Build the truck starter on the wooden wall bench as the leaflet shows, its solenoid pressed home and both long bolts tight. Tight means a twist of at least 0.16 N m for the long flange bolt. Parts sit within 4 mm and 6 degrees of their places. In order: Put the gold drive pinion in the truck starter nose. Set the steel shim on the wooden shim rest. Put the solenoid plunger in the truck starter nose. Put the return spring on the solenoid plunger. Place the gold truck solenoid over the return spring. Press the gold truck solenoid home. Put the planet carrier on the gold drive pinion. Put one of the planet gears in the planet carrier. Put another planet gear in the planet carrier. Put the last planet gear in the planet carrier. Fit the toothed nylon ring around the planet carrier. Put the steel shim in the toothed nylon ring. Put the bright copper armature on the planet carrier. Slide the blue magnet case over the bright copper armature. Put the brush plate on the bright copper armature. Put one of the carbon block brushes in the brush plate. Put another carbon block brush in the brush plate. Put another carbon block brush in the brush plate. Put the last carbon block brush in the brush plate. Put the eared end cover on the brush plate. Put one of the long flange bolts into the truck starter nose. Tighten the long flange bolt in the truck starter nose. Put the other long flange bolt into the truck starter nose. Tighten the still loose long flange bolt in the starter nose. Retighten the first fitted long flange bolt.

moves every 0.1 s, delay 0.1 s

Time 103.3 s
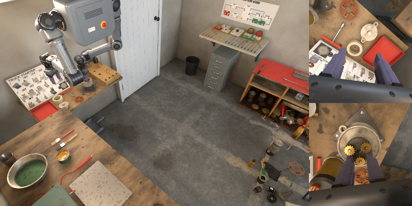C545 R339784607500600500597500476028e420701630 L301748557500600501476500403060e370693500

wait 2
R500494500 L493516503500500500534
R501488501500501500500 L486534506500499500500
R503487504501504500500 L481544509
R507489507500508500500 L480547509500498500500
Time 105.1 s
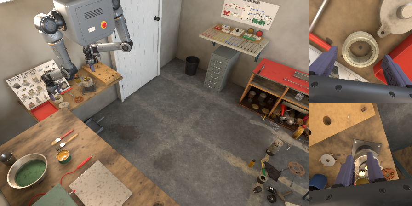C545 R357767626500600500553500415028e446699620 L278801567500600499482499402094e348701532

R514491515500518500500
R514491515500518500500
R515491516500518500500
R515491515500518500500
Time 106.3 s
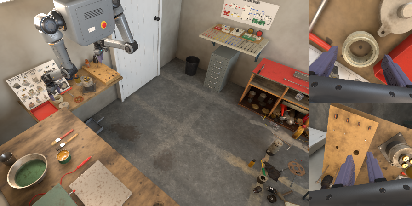C545 R375756646500600500475500403028e454694603 L278802567500600499482500402094e348701532

R515491516500518500500
R514491515500518500500
R514491515500518500500
R513491515500517499500
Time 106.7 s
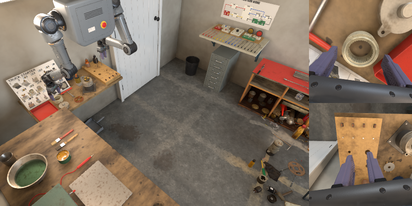C545 R382751654500600500446499416028e452693596 L278802567500600499482499402094e348701532

R511493512500514499500e501500501
R508495509501510500500e502500502
R505497504
R501499501500501500500
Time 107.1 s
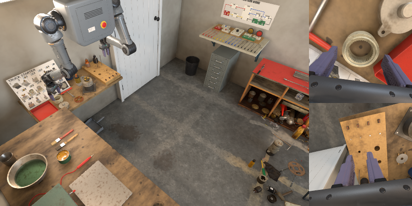C545 R386748659500600500431500428028e452693595 L278802567500600499482500402094e348702532

hold
hold
L500508500501500500500
L500515500
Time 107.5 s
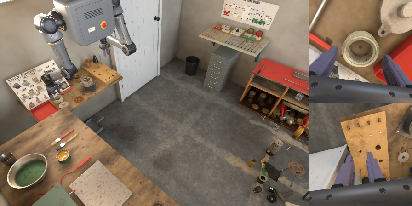C545 R387748659500600500431500428028e451693595 L278802567500600499482499402094e348702532

L500517500
L499516500
L499513500
L500509500
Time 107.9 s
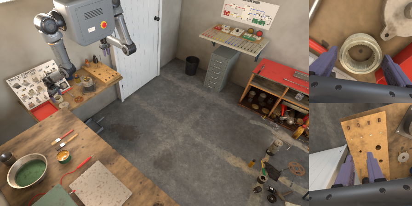C545 R386748659500600500431500428028e452693596 L278809567500600500482500402094e344702534

L500505500
hold
hold
L500499500500500500460
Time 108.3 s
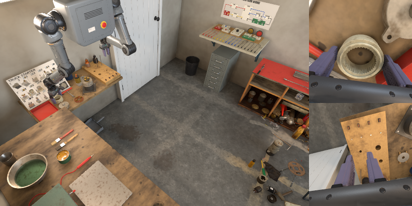C545 R386748659500600500431500428028e452693596 L278811567500600500482500402094e342701535

L501500500500500500460
L501500500500500500460
hold
hold
L500500500500500500460
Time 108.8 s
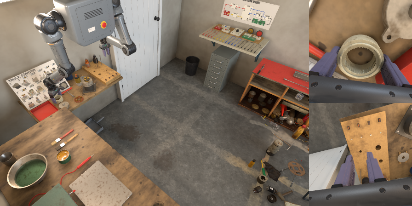C545 R386748659500600500431500428028e452693596 L278811567500600500482500402085e343701535

L500500500500500500490
L500500500500500500490
L500500500500500500490
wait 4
L500496500
L500490500
L500484500
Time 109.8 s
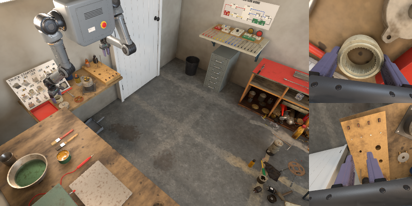C545 R386748659500600500431500428028e452693596 L278810567500600500482500402085e343701535

L500477501
L499466500
L499455500
R500500500 L500449500
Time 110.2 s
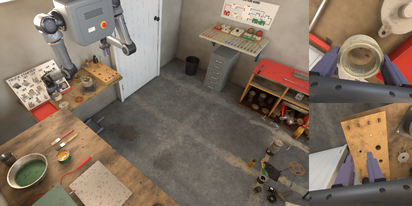C545 R387748659500600500431500428028e451693596 L278800567500600500482500402085e349702532

L501448501
L507449505500501500500
L516453511500503499500
L527464519500504499500
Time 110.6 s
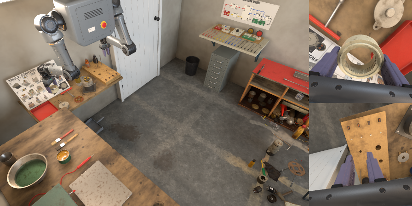C545 R386748659500600500431500428028e451693595 L280774569500600501481501402085e356701522

L536476526500506500500
L542485530500507500500
L543490531500507499500
L543492531500507499500
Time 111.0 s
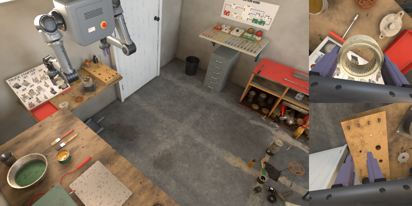C545 R387748659500600500431500428028e451693596 L294765578500600500473500404085e356700514

L543492532500507500500
L543492531500507500500
L543492531501507500500
L543492532501507499500
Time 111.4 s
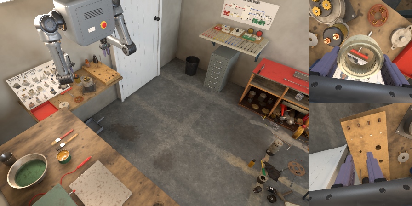C545 R387748659500600500431500428028e452693596 L316761594500600500462500407085e347700511

L543494532500507499500
L541502531500507500500
L537513528500506500500
L526526519500505499500
